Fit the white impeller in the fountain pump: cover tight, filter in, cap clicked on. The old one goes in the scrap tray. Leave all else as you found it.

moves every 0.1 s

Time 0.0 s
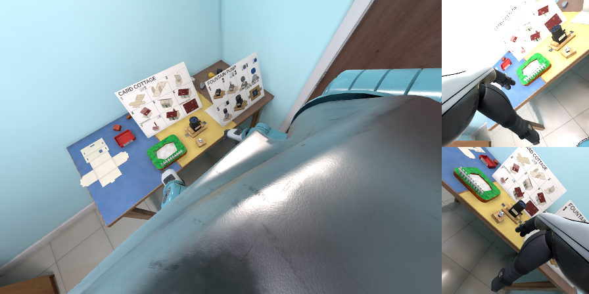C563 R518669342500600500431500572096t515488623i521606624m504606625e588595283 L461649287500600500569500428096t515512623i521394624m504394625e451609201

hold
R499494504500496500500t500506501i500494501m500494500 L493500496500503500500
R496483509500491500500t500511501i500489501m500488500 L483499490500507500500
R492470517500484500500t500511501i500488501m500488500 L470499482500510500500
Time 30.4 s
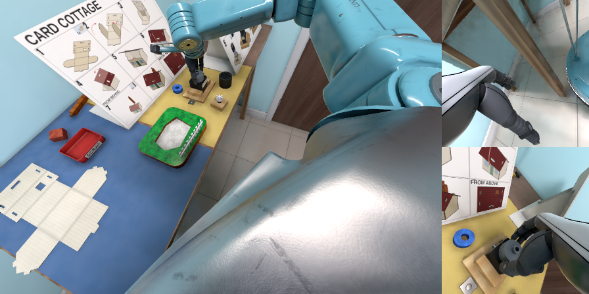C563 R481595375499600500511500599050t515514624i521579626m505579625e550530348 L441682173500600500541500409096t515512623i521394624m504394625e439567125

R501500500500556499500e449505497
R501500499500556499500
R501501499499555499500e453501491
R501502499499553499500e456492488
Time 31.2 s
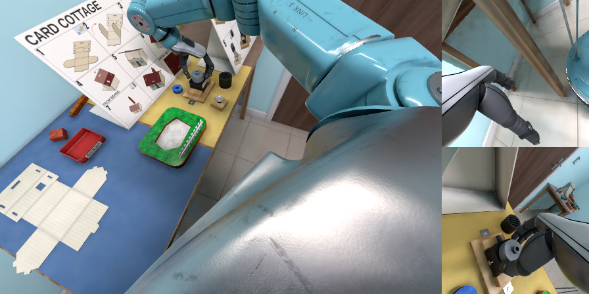C563 R481595375500600500599500514050t515514624i521579626m505579625e519530342 L440682173500600500541500409096t515512623i521394624m504394625e439567125

R500500499500501500500
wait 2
Rt500503500i500497500m500497500
Rt500505500i500495500m500495500
Rt500505500i500494500m500495500
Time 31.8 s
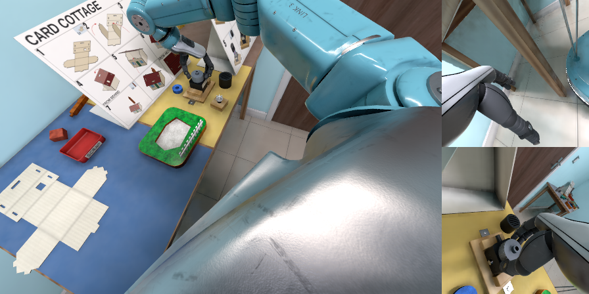C563 R481595375500600500599500514047t515516625i521578626m505577625e519530342 L441682173500600500541500409096t515512623i521394624m504394625e439567125

Rt500505500i500494500m500495500
Rt500499500i500497500m500495500
Rt500501500m499500500
Rt501512498i499491498m500497499
Rt502524495i499485496m500494498
R500500500500498500500t503530491i499480494m500491497
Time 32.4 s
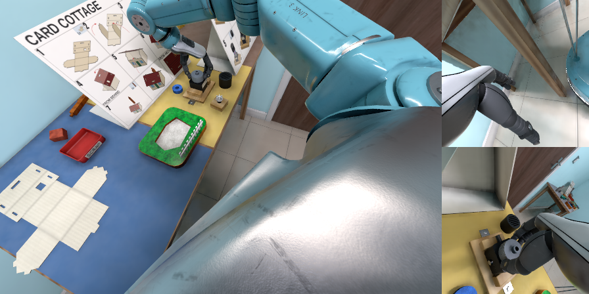C563 R481595375500600500599500514038t515519624i521572626m504572625e519530342 L441682173500600500541500409096t515512623i521394624m504394625e439567125

R500500500500487500500t503529492
R500500500500474500500t503530491i499479494m500490497
R500500501500461500500e524485507
R500500501500452500500
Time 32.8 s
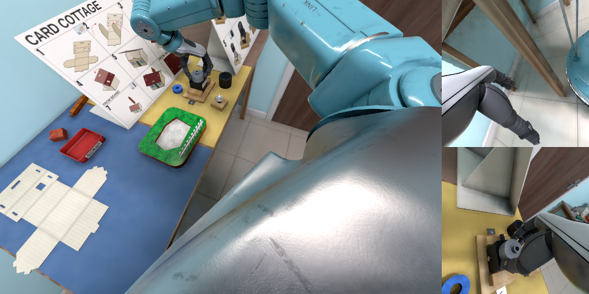C563 R481595375500600500588500547037t515520624i521572625m503572625e525527344 L441682173500600500541500409096t515512623i521394624m504394625e439567125

R500499500500447500500
R500500500500445500500e543489507
R500500500500444500500
R500500500500444500500t501529491
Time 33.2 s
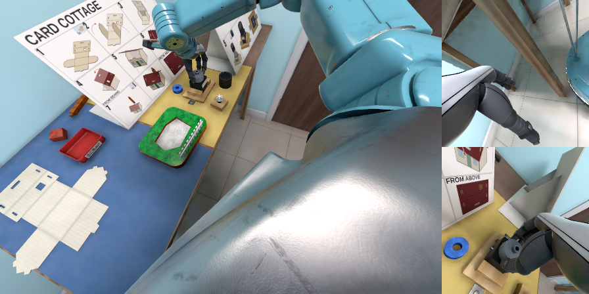C563 R481595375500600500528500596037t516520624i521572625m503571625e543522347 L441682173500600500541500409096t515512623i521394624m504394625e439567125

R500500500500444500500e550500500
R500500500499445500500
R500500500499448500500
R501500500499450501500
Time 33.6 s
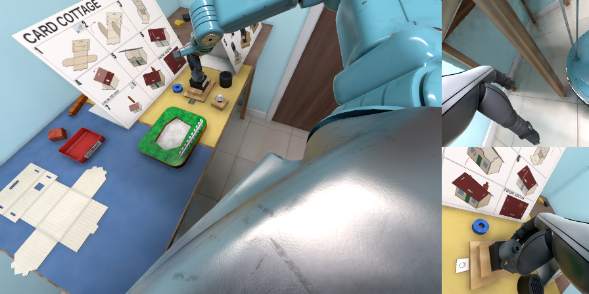C563 R481594374501600500459501591037t515520624i521572625m503571625e562522346 L441681172500600500541500409096t515512623i521394624m504394625e439566125

R501500500500455501500
R501500500500462501500
R501500501499466500500
R500500501499467500500
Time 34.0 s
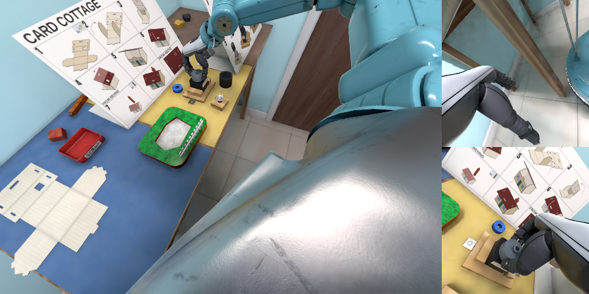C563 R481594374501600500410501544037t515520624i521572625m503572625e569524345 L441681172500600500541500409096t515512623i521394624m504394625e439566125

R500500501500466500500t501529492m502491497e500517501
R500500501500465500500e496525502
R501500501500465501500
R500500501500467501500
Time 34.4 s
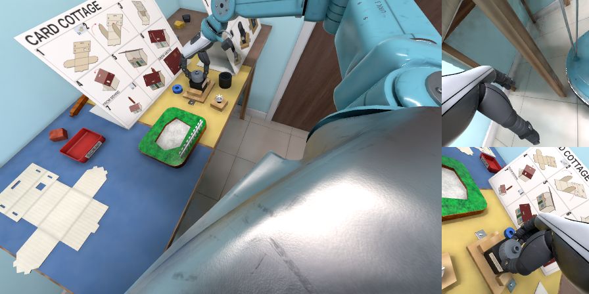C563 R481595374501600500400501502037t515520624i521572625m504572625e567533346 L440682173500600500541500409096t515512623i521394624m504394625e439567125

R500500500500473500500
R500499500500485500500
hold
hold
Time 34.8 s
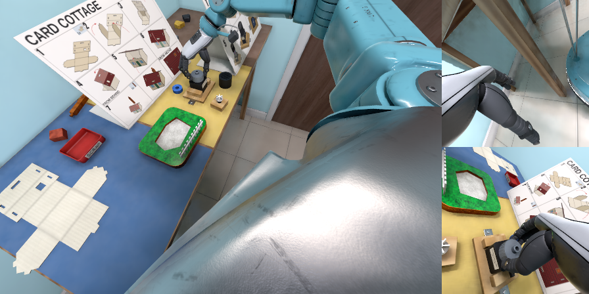C563 R481595374500600500404500471037t514520624i521572625m504572625e562535347 L441682173500600500541500409096t515512623i521394624m504394625e439567125

Rt500525494i500483496m500492498
R500500501500499500500t500511498i500493499m500497499
R500500501500498500500t500499500i499500500m500501500
R500500501500498500500i499501500
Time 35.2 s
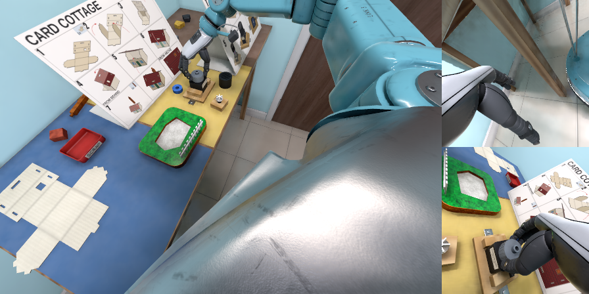C563 R481595375500600500405500469040t515518624i521573626m504573625e562536347 L441682173500600500541500409096t515512623i521394624m504394625e439567125

R500500500500498500500t500499500i499501500m500502500
R500500500500501500500t500498500i500502500m500502500
R500500500500513500500t500496500i500504500m500504500
R500500501501527499500t500495500i500506500m500505500
